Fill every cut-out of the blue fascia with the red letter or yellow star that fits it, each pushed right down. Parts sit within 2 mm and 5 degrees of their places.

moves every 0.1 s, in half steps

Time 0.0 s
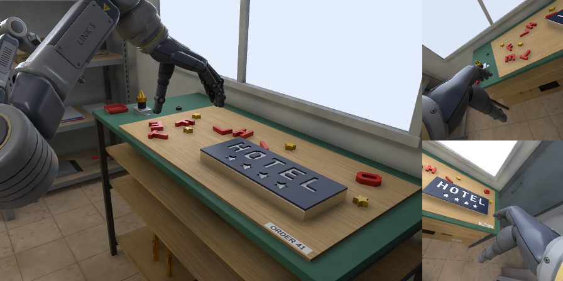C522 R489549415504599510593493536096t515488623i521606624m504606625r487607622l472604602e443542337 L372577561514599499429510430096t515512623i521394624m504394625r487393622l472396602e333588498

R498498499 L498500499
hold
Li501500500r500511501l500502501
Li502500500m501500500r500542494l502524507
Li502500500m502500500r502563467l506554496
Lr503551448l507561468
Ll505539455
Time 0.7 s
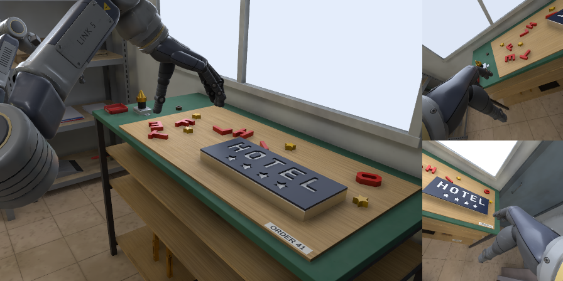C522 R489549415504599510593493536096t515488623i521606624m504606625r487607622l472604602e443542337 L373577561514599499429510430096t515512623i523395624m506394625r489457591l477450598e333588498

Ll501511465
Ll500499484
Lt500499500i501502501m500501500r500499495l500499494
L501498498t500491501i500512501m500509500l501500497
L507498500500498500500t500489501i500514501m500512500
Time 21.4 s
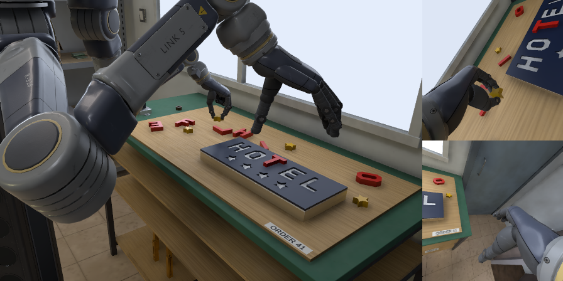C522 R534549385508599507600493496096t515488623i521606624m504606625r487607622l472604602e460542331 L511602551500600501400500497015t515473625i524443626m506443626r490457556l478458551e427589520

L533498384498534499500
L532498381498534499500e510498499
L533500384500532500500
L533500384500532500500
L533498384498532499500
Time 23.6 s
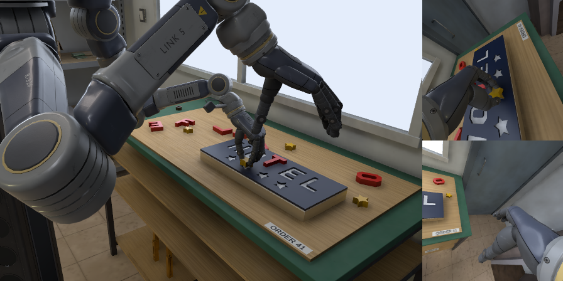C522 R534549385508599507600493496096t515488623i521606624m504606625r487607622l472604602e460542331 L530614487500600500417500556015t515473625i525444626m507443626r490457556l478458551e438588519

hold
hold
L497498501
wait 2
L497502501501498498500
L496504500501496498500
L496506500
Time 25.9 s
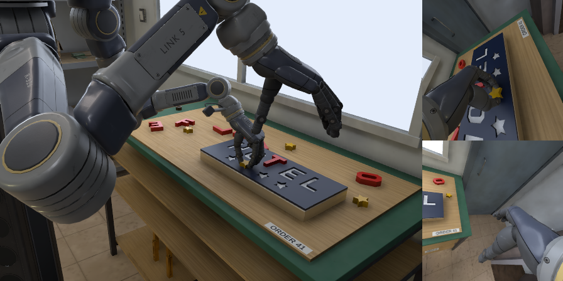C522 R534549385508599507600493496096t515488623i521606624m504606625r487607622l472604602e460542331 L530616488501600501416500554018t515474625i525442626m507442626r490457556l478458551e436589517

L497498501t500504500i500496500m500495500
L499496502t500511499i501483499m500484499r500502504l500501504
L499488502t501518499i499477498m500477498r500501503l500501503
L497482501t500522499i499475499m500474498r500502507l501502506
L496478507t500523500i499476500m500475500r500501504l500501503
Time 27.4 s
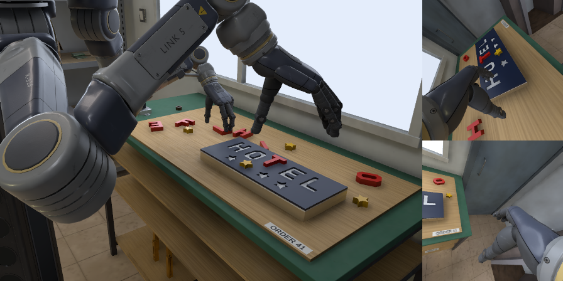C522 R534549385508599507600493496096t515488623i521606624m504606625r487607622l472604602e460542331 L506603537501600500434501576090t515506625i524401626m507401626r490460566l479460559e429585530

L426500607499520502500
L421500604502520501500e475476543
L415500598502520501500e471474543
L411500593502518501500
L406500590502518501500
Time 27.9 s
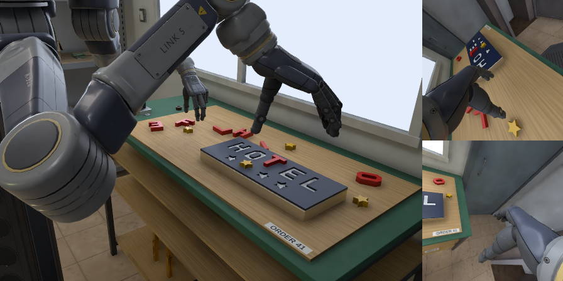C522 R534549385508599507600493496096t515488623i521606624m504606625r487607622l472604602e460542331 L483603564501600500449501586090t515506625i524401626m507401626r490460566l479460559e422579540

L404500586501520503500e452458550
L401500582499520502500e434440560
L398502580500520500500e431434554
L400506574502518501500e442438544
L414524562502516501500e463456529
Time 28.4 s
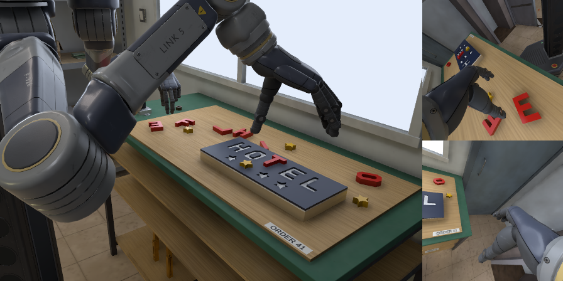C522 R534549385508599507600493496096t515488623i521606624m504606625r487607622l472604602e460542331 L456605585500600500465500594090t515506625i524401626m507401626r490460566l479460559e406565553

L432546549500512500500
L454562532500508500500
L472564518502506501500
L486548508
L493524500
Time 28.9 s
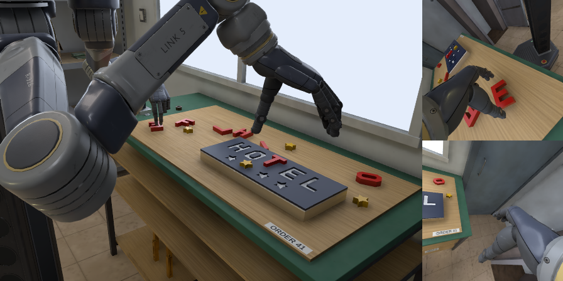C522 R534549385508599507600493496096t515488623i521606624m504606625r487607622l472604602e460542331 L447619592500600499471501596090t515506625i524401626m507401626r490460566l479460559e405562554

L497508498
hold
hold
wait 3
L499500497
hold
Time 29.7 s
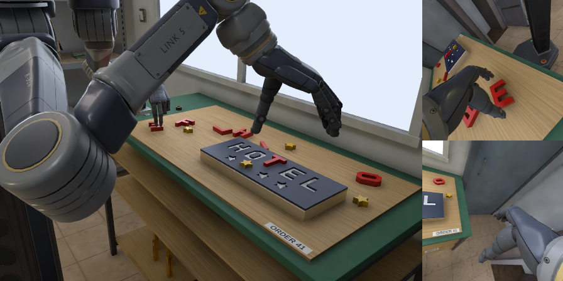C522 R534549385508599507600493496096t515488623i521606624m504606625r487607622l472604602e460542331 L447620592500600500471500596090t515506625i524401626m507401626r490460566l479460559e405563554

hold
hold
L497506498t500496500i500504500m500504500
L495514497
L495518497m500504500
L497518498t500497500i500503500m500504500
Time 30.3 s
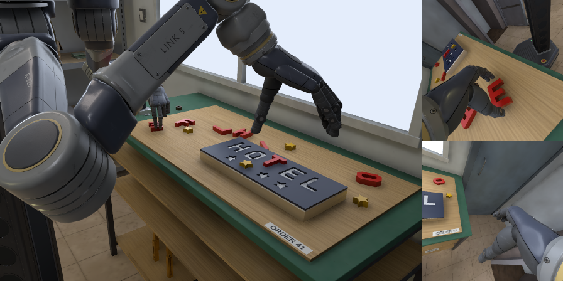C522 R534549385508599507600493496096t515488623i521606624m504606625r487607622l472604602e460542331 L446623591500600500471500596082t515502625i524405626m506405626r490460566l479460559e406564554

L498512499t500497500i500503500m500505500
L498506499t500497500i500503500m500505500
L498502499t500497500i500503500m500505500
Lt500497500i500503500m500505500
Li500503500m500505500
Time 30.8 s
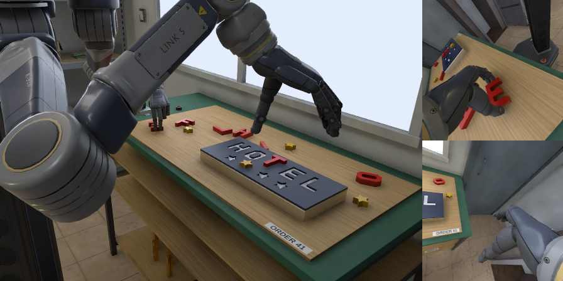C522 R534549385508599507600493496096t515488623i521606624m504606625r487607622l472604602e460542331 L446625591500600500471500596072t515498625i524410626m506412626r490460566l479460559e406564554

Lt500497500i500503500m500505500
Li500503500m500501500
Lt500502500i500504500
Lm500499500
Li500504500
Lt500502500i500504500
Li500499500
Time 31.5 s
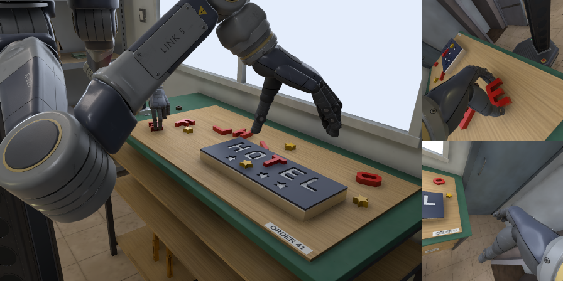C522 R534549385508599507600493496096t515488623i521606624m504606625r487607622l472604602e460542331 L446625591500600500471500596070t515499625i524416626m506413626r490460566l479460559e406564554

Lt500494500i500501499m500504499
Lt500486501i499505500m500507499r500500497l500500498
Lt501480500i499509499m500509498
Lt501483500r500500497l501500497
Lt501482499i499510499m500509498r500500497
Lm500509499l501500498
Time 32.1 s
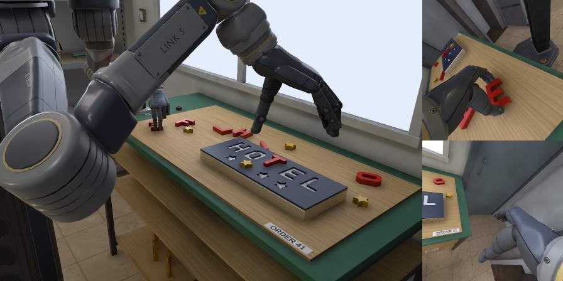C522 R534549385508599507600493496096t515488623i521606624m504606625r487607622l472604602e460542331 L446625591500600500471500596065t515496625i524416625m506416625r490460562l479460556e406564554

Lr500500497l500500498
Lr500500497l500500498
hold
Lr500499498l500499498
L498492499
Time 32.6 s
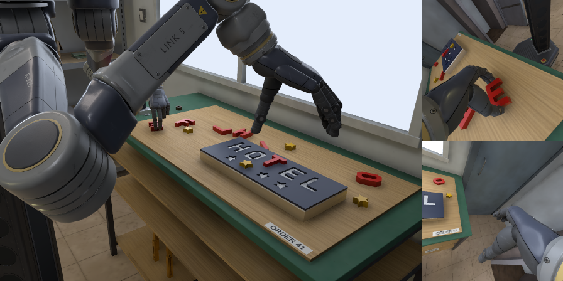C522 R534549385508599507600493496096t515488623i521606624m504606625r487607622l472604602e460542331 L446625591500600500471500596065t515496625i523416625m506416625r491460558l479460553e406564554

L499482497
L507460493500496500500r499499498l500499499
L517436485500492500500e485496498
L539420468500482500500e486504492
L562416449500472500500t500482500i500510500r500498499l500499499e496518483
